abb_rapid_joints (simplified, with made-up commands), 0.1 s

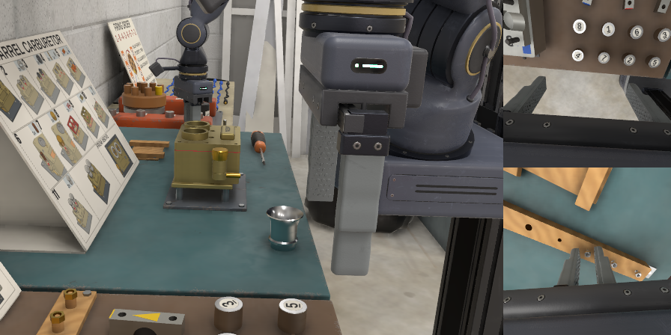R joints 13 41 -13 106 -22 29 -33, 425 -345 819, 0 0 -100, 49 -87 0, 19. L joints 39 14 -23 93 -5 57 -59, 260 587 989, 0 0 -100, 0 -100 0, 110. Torso joints 542. Base. Camera 331 936 1128, -4 -95 -30, -100 3 5
T_ROB_R: MoveAbsJ [13.2,40.7,-12.5,105.5,-22.4,28.6,-32.6], v10, fine, tool0;
T_ROB_R: g_MoveTo 18.9;
T_ROB_L: MoveAbsJ [39.0,14.1,-23.4,92.6,-4.8,56.9,-58.9], v10, fine, tool0;
T_ROB_L: g_MoveTo 110.0;
Set_torso [541.8];
Set_base [0.0,0.0,0.0];

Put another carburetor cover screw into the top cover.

T_ROB_R: g_MoveTo 0.2;
Set_base [0.0,0.2,0.0];
